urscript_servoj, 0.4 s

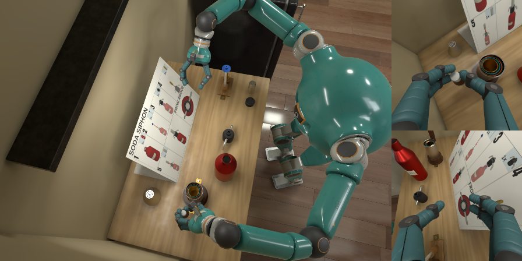R joints 109 81 -52 100 112 -68 78, 578 -152 1051, 33 59 -73, 87 -49 0, 46, tips 0 -32 146, 12 31 146, -12 31 147. L joints 91 76 -31 75 96 -76 49, 685 324 1014, 52 -43 -74, -80 -54 -25, 9, tips 0 13 145, 12 -10 145, -12 -16 147. Torso joints 359. Base. Camera 616 454 2028, -2 -38 -92, -99 15 -5
servoj([1.8970, 1.4123, -0.9000, 1.7482, 1.9555, -1.1825, 1.3591]) # right
rq_move(162) # right
set_thumb([0.000, -0.032, 0.146]) # right
set_index([0.012, 0.031, 0.146]) # right
set_middle([-0.012, 0.031, 0.147]) # right
servoj([1.5952, 1.3274, -0.5405, 1.3159, 1.6780, -1.3268, 0.8543]) # left
rq_move(236) # left
set_thumb([0.000, 0.013, 0.145]) # left
set_index([0.012, -0.010, 0.145]) # left
set_middle([-0.012, -0.016, 0.147]) # left
set_torso([0.359])
set_base([0.000, 0.000, 0.0000])

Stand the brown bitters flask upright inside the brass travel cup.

set_thumb([0.000, -0.033, 0.146]) # right
servoj([1.6870, 1.3804, -0.5092, 1.3640, 1.6909, -1.4386, 0.9479]) # left
rq_move(255) # left
set_thumb([0.000, 0.008, 0.143]) # left
set_index([0.012, -0.010, 0.144]) # left
set_middle([-0.012, -0.009, 0.144]) # left
